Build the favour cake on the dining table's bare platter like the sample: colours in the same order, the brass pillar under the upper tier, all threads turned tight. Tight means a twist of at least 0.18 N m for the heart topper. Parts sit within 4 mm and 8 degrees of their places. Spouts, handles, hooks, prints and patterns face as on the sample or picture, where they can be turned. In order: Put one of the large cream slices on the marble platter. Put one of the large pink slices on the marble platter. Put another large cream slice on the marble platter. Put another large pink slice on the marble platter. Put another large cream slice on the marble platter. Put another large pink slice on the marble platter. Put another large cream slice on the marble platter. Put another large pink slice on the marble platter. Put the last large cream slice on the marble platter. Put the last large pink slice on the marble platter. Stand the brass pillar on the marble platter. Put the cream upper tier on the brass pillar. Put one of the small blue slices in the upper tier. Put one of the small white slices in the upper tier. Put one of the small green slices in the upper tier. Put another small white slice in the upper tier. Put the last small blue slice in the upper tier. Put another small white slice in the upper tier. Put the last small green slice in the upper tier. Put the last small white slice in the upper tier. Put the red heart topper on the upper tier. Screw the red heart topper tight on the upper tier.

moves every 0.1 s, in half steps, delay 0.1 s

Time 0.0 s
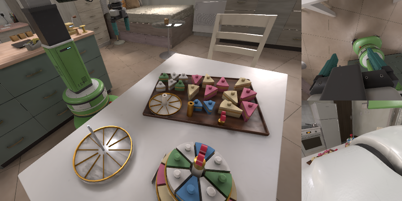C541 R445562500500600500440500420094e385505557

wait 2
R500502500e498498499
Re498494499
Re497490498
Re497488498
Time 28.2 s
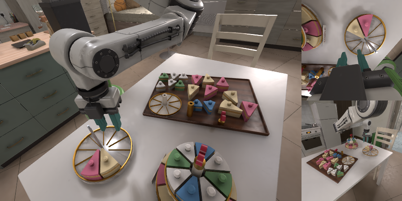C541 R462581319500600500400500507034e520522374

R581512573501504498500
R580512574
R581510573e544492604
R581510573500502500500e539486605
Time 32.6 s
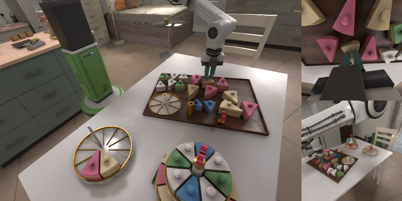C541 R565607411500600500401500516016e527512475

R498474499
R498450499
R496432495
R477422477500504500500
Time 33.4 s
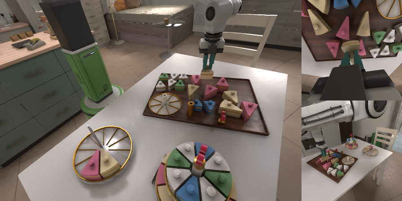C541 R556587402500600500402500520016e530501476

R421490419499510502500
R421496419499510502500e530508436
R420496421500510500500
R420494421500510500500
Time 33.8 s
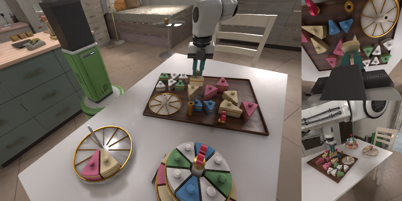C541 R537584383500600500404500527016e537503461

R421494419500510500500
R422496422500510500500
R421496419500508500500e517518401
R421494419499508502500e513512396
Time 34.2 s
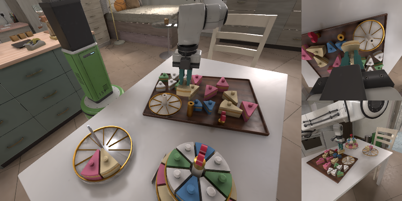C541 R521584366501600500406501534016e542507441

R420494421499510502500
R422494422500510500500
R421494419500510500500
R420496421500510500500
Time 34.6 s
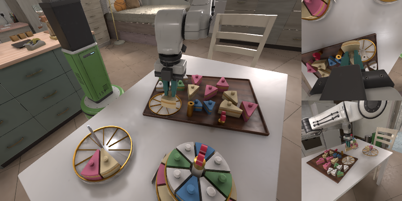C541 R504582349500600500409500541016e542511418

R422496422500510500500e477510389
R423494421500508500500e472506390
R421494419497508501500e463506392
R420496421497510501500e457504395
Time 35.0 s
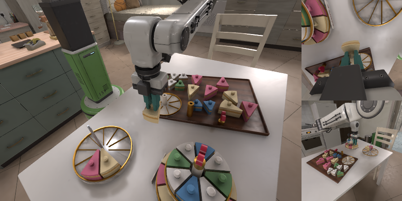C541 R489582334500600501411500546016e538512400

R420494421500510500500
R422494422500510500500
R422494422499510502500
R418494424497510501500e436496412
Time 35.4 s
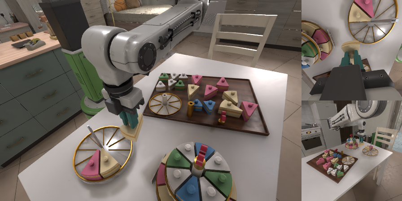C541 R472581318500600501415500552016e527513378

R412496430498508499500e429494415
R406494443498508499500e426494423
R401496461499510502500e429496434
R396502487499510502500
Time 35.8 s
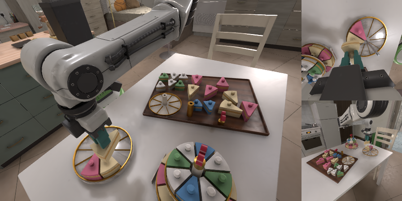C541 R451580302500600500419500559016e509512357

R400512510500508500500
R423534519500506500500
R451552516500504500500
R477548509
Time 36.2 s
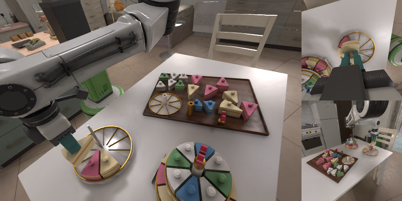C541 R434583303500600500422500563016e500515352

R491532503
R500516500
hold
hold
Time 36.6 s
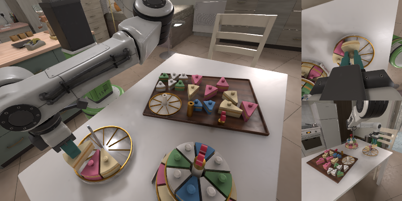C541 R431591304500600500423500563016e497520352

hold
R500512500
R500526500500502500500
R500538500e493512503
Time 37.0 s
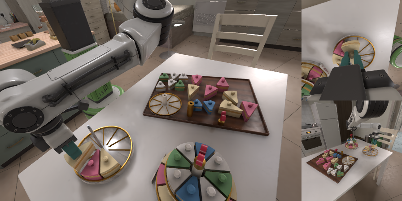C541 R431594304500600500423500564016e496521352

R498540499
R500538500
R499532502
R500518500
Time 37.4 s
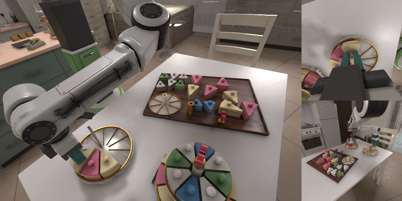C541 R431602304500600500423500564016e495524353

R500508500500500500510
R500502500
hold
hold
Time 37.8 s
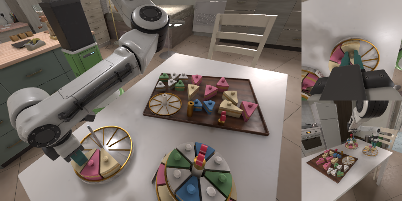C541 R431603304500600500423500564016e494525353

hold
hold
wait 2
R500488500
R500474500
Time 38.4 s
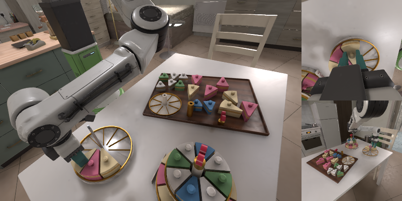C541 R431603304500600500423500564026e494525353

R508450498
R521434497500498500500e528462497
R553442492
R584464493500496500508
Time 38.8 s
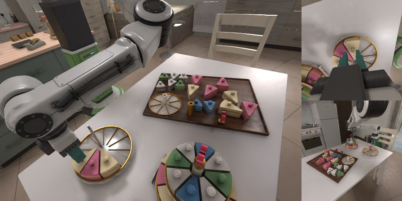C541 R434592303500600500423500563026e500518354

R602484509500494500500
R604496531500494500500
R601504550500494500500e578494571
R597504559
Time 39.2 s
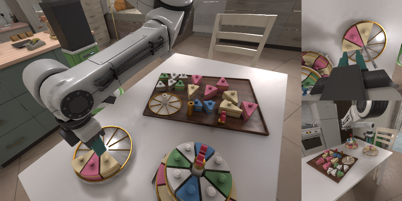C541 R455589307500600500420500560027e516517366

R594502564500494500500
R591504569501494498500
R588504570501494498500e558494591
R589504568500494500500e552488592
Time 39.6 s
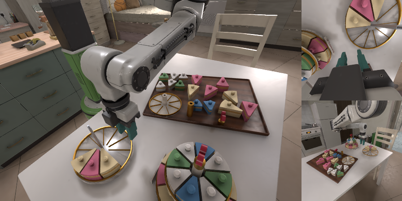C541 R473590319500600499418500557034e527517380

R592504568502494501500
R592504568
R589504568501496498500
R588502570501494498500e527482597
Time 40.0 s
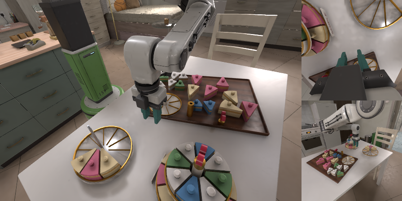C541 R492591333500600500416500554034e537515401

R591502569500494500500e523476596
R592504568500494500500
R589504568500494500500
R591502569500494500500
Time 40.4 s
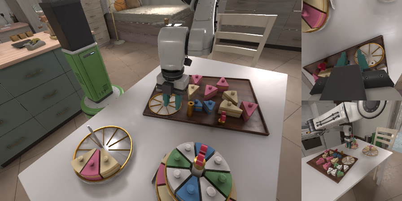C541 R511592348500600500414500551034e542511422

R591504569500494500500e500478584
R589504568500494500500
R589502568501494498500
R589504568
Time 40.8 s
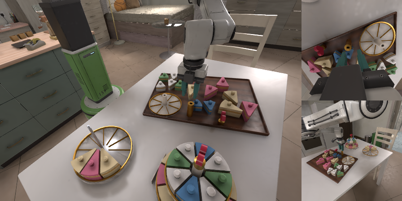C541 R531592363500600499412500547034e542507441

R592504568500494500500
R591504569500494500500e488488552
R591502569500494500500
R589502568500494500500
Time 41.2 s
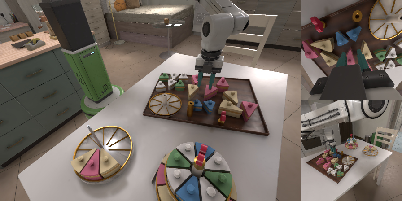C541 R552593379500600500410500543034e538505457

R589506568500494500500
R587508567501494498500e491498525
R580510560e493502514
R565512550500496500500e496506507
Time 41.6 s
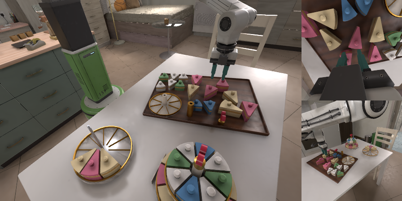C541 R571595394500600500408500539034e536505462

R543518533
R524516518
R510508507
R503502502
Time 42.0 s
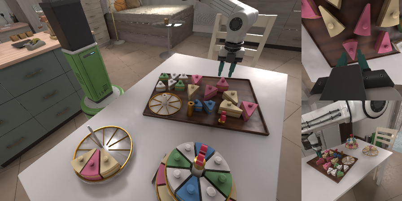C541 R579598400499600500407499538034e536507462

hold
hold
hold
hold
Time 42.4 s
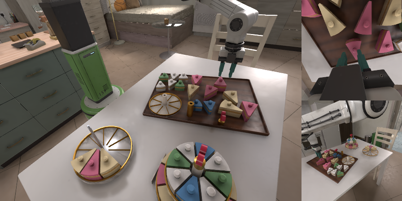C541 R580598400500600500407500538034e536507462

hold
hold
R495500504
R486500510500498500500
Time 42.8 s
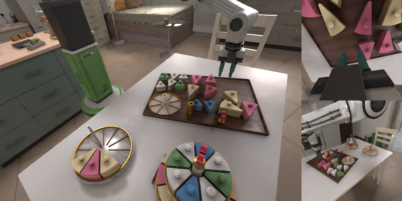C541 R580598400500600500407500538034e536507462

R474500521
R462500528500498500500
R457500532500498500500
R459498530500498500500e482490538
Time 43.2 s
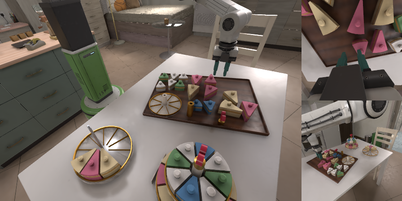C541 R572598406500600500407500536034e532507470

R470498523500498500500
R481500514
R491500506
hold
